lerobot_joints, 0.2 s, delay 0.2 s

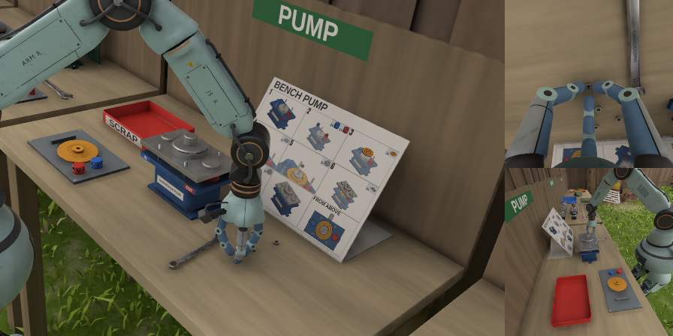R joints 41 39 98 7 38 -97, 383 -347 26, 0 -1 -100, 64 77 0, 16, tips 0 -16 147, 13 8 147, -14 8 147. Torso joints 287. Base. Camera -324 -1022 758, 64 60 -48, 73 -68 12
{"j1.pos": 40.7, "j2.pos": 38.7, "j3.pos": 97.8, "j4.pos": 7.4, "j5.pos": 37.8, "j6.pos": -96.9, "grip.pos": 11, "thumb_x.pos": 0.0, "thumb_y.pos": -16.5, "thumb_z.pos": 146.7, "index_x.pos": 13.5, "index_y.pos": 8.0, "index_z.pos": 146.6, "middle_x.pos": -13.8, "middle_y.pos": 7.8, "middle_z.pos": 146.7, "t1.pos": 287.5, "forward.pos": 0.0, "left.pos": 0.0, "turn_left.pos": 0.0}

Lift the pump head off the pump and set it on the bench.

{"j1.pos": 40.2, "j2.pos": 31.6, "j3.pos": 98.3, "j4.pos": 6.4, "j5.pos": 44.4, "j6.pos": -97.1, "grip.pos": 60, "thumb_x.pos": 0.0, "thumb_y.pos": -52.9, "thumb_z.pos": 146.9, "index_x.pos": 46.7, "index_y.pos": 27.1, "index_z.pos": 146.7, "middle_x.pos": -46.7, "middle_y.pos": 26.9, "middle_z.pos": 146.8, "t1.pos": 287.5, "forward.pos": 0.0, "left.pos": 0.0, "turn_left.pos": 0.0}
